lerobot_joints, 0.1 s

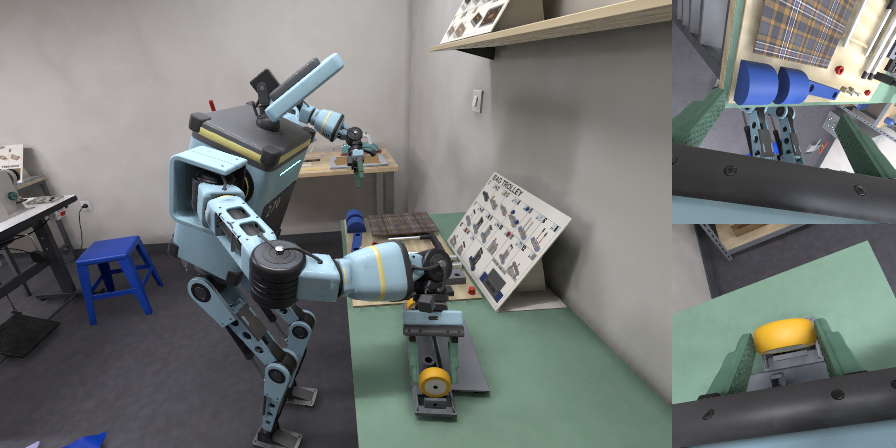R joints 98 45 -85 80 45 -99 -63, 589 -444 861, 9 -62 -78, -99 -14 0, 59. L joints 70 122 -70 117 -37 58 -4, 275 481 958, 20 -55 -81, 29 -76 58, 110. Torso joints 418. Base. Camera 561 -952 1403, -25 88 -40, 97 25 -7
{"right_j1.pos": 98.2, "right_j2.pos": 44.8, "right_j3.pos": -84.6, "right_j4.pos": 79.8, "right_j5.pos": 44.8, "right_j6.pos": -99.3, "right_j7.pos": -62.9, "right_grip.pos": 54, "left_j1.pos": 69.8, "left_j2.pos": 121.8, "left_j3.pos": -70.2, "left_j4.pos": 117.2, "left_j5.pos": -36.8, "left_j6.pos": 58.0, "left_j7.pos": -4.1, "left_grip.pos": 100, "t1.pos": 417.6, "forward.pos": 0.0, "left.pos": 0.0, "turn_left.pos": 0.0}

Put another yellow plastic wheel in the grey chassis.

{"right_j1.pos": 96.8, "right_j2.pos": 43.8, "right_j3.pos": -86.5, "right_j4.pos": 77.8, "right_j5.pos": 44.4, "right_j6.pos": -96.4, "right_j7.pos": -61.5, "right_grip.pos": 45, "left_j1.pos": 69.8, "left_j2.pos": 121.8, "left_j3.pos": -70.3, "left_j4.pos": 117.2, "left_j5.pos": -36.9, "left_j6.pos": 57.9, "left_j7.pos": -4.1, "left_grip.pos": 100, "t1.pos": 418.1, "forward.pos": 0.0, "left.pos": 0.0, "turn_left.pos": 0.0}
